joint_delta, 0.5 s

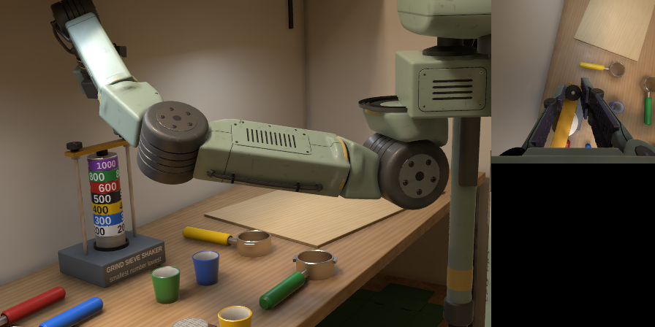R joints -22 99 61 74 66 102 45, 735 -241 283, -15 -45 -88, -95 31 0, 26. Torso joints 606. Base. Camera 352 1058 509, 11 -97 -23, -99 -10 -5

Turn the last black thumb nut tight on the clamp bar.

R501500501499499500502512 B500500500
